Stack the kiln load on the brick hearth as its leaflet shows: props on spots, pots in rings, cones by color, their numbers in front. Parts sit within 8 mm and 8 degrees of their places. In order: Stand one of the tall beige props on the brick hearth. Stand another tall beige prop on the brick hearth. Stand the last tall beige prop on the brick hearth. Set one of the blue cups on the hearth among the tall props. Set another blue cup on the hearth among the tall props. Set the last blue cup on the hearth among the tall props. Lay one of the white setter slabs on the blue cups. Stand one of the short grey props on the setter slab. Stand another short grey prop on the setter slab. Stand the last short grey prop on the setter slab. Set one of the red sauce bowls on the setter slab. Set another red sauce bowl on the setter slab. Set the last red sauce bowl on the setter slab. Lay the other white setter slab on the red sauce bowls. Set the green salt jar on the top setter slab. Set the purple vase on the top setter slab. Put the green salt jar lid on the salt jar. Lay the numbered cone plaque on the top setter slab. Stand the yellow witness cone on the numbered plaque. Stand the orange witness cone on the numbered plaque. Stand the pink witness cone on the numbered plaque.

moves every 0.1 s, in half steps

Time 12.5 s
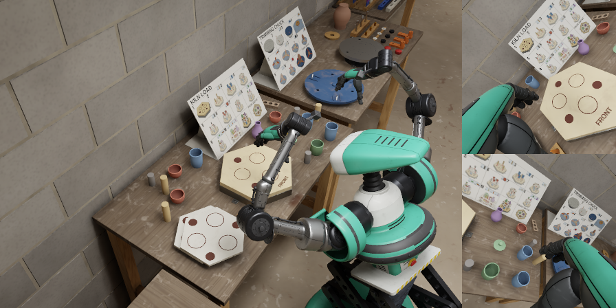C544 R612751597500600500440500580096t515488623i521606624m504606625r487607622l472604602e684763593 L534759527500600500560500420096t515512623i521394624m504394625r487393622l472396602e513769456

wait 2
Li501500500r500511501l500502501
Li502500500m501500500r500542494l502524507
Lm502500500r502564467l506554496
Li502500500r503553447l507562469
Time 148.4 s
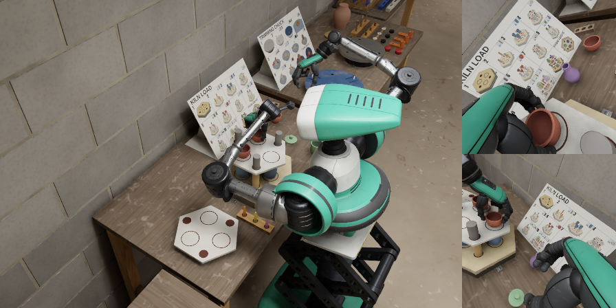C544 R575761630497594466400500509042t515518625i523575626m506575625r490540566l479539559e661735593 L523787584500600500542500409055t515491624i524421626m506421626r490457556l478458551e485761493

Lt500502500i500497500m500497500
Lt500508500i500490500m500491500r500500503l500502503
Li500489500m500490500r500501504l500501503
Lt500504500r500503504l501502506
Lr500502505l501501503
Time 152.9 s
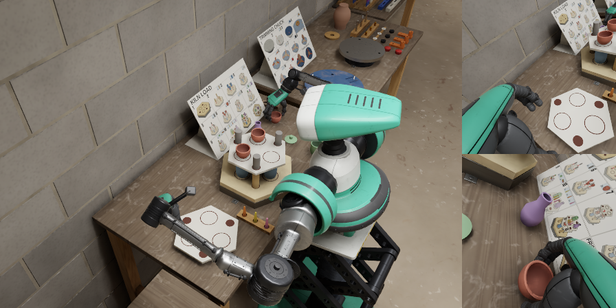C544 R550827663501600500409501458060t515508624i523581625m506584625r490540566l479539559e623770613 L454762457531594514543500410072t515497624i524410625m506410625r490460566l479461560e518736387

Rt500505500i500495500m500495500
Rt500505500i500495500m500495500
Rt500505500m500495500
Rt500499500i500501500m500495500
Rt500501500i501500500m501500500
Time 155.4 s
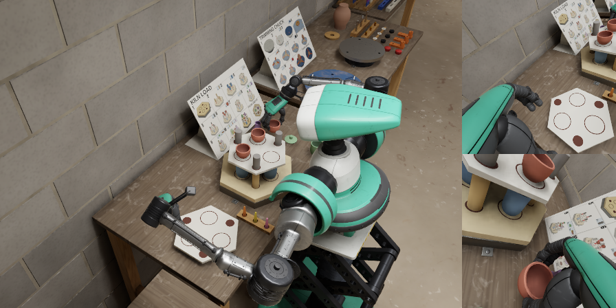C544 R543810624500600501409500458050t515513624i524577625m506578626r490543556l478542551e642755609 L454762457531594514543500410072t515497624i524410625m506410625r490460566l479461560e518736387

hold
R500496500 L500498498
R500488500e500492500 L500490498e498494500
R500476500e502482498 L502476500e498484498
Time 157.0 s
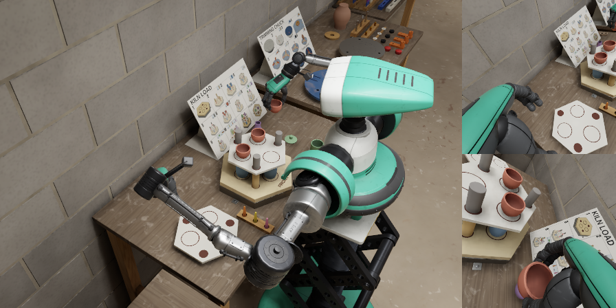C544 R543781624499600500409499458050t515513624i524577625m506578626r490543556l478542551e641737606 L454733457531594515542500409072t515497624i524410625m506410625r490460566l479461560e516714385

R500458498500500498500e496470494 L500456502e498458500
R500456500e496470494 L500456502e498456500
R500460500e496472494 L498460500e498456500
R500466500e496476494 L498466500e500456500
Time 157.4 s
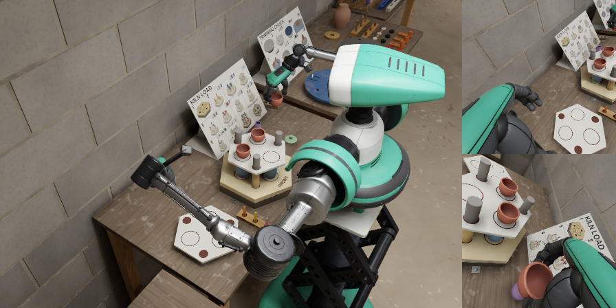C544 R543772624500600500409500458050t515513624i524577625m506578626r490543556l478542551e640731605 L454724457531594515542500409072t515497624i524410625m506410625r490460566l479461560e515705385

R500476500e496482494 L500476500e502462498
Re496496494 L500488500e500478500
L500496500500500500500e500492500
Le500500500
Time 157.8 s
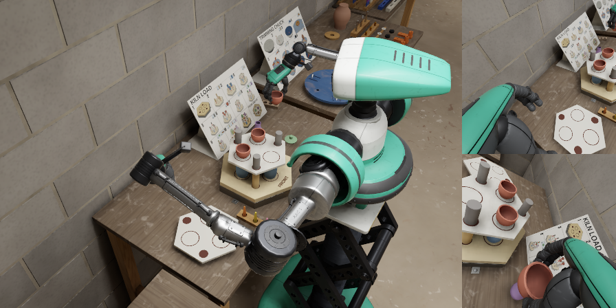C544 R544771624500600500409500458050t515513624i524577625m506578626r490543556l478542551e640729604 L454722457531594515543500409072t515497624i524410625m506410625r490460566l479461560e516700385

hold
L500496500
hold
B497501500
B489505500
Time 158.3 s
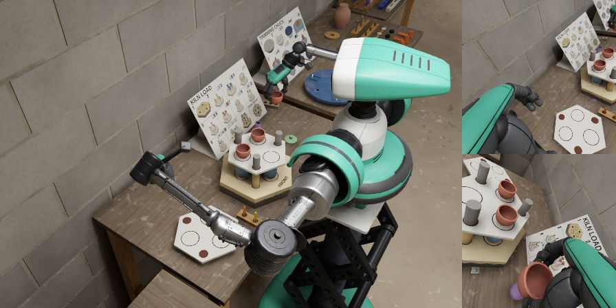C544 R543771624500600500409500458050t515513624i524577625m506578626r490543556l478542551e640729604 L454722457531594515543500410072t515497624i524410625m506410625r490460566l479461560e516700385

B479510500
L505496490500500500500 B470515500
B463519500
B456522499
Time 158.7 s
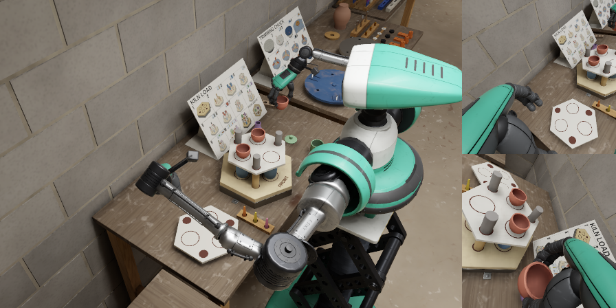C544 R550771613500600500409500458050t515513624i524577625m506578626r490543556l478542551e646729592 L460722446532594514543499409072t515497624i524410625m506410625r490460566l479461560e522700374

B452523499
B450524499
L502498502 B451524500
B453523500
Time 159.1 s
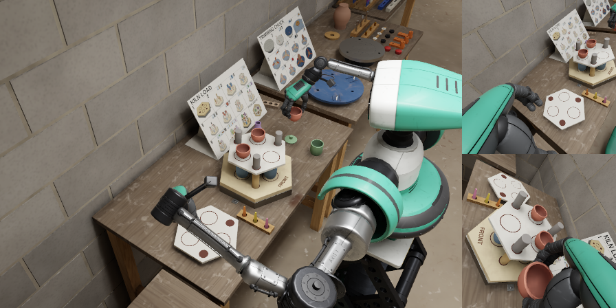C544 R561770593500600500409500458050t515513624i524577625m506578626r490543556l478542551e658729572 L471722426531594514542500409072t515497624i524410625m506410625r490460566l479461560e533700354

B457521500
B463518500
B472514500
B482509500
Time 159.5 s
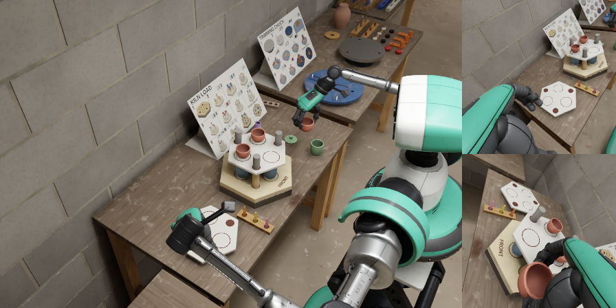C544 R570770577500600501409500458050t515513624i524577625m506578626r490543556l478542551e666729557 L480722409531594515542500409072t515497624i524410625m506410625r490460566l479461560e541700338

B492504499
hold
hold
hold
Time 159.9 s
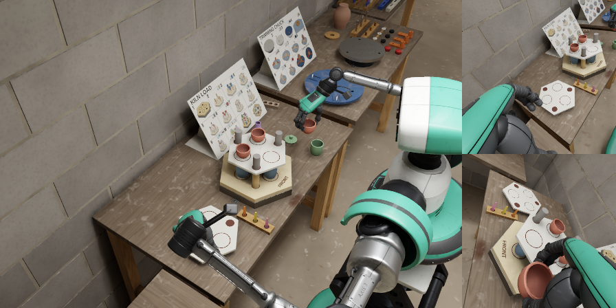C544 R571771576500600500409500458050t515513624i524577625m506578626r490543556l478542551e667729555 L480722409532594514542499409072t515497624i524410625m506410625r490460566l479461560e542700337

hold
hold
hold
hold
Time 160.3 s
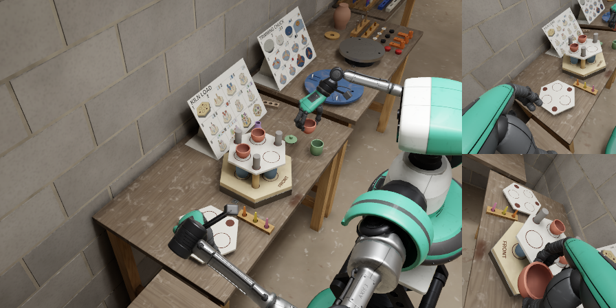C544 R571770575500600500409500458050t515513624i524577625m506578626r490543556l478542551e667729555 L481722408531594514542500409072t515497624i524410625m506410625r490460566l479461560e542700337

hold
R475492488500504500500
R450486474500508500500
R424486460500512500500
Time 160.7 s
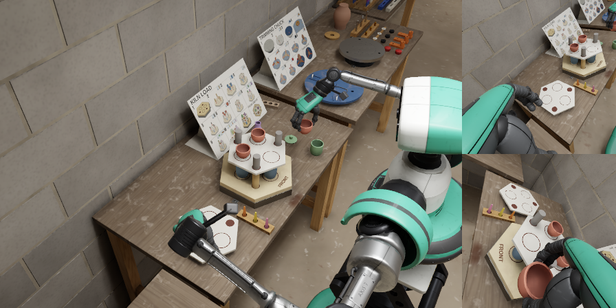C544 R566769573500600500408500460050t515513624i524577625m506578626r490543556l478542551e664731556 L481722409531594514542499409072t515497624i524410625m506410625r490460566l479461560e542700337

R408492452500518500500
R401508448500522500500
R404526452500524500500
R414544457500522502500
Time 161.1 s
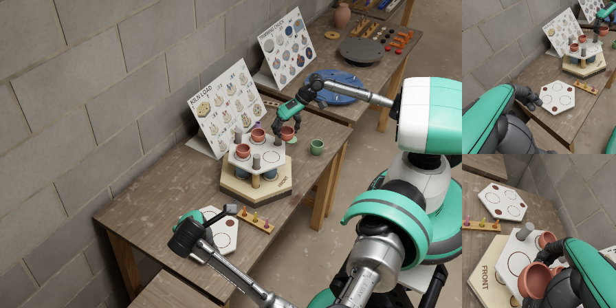C544 R546771563501600499403501474050t515513624i524577625m506578626r490543556l478542551e649738555 L480722409531594514542499409072t515497624i524410625m506410625r490460566l479461560e542700337

R427552462500518502500
R452552474
R475546486502504502500
R494528495
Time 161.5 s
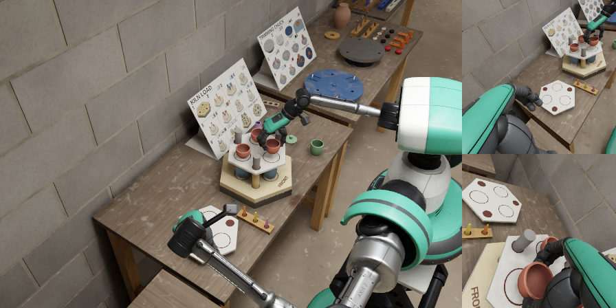C544 R535781557500600500402500482050t515513624i524577625m506578626r490543556l478542551e640744552 L480722409532594514542500409072t515497624i524410625m506410625r490460566l479461560e542700337

R500510498
R502500502500500500500
hold
hold
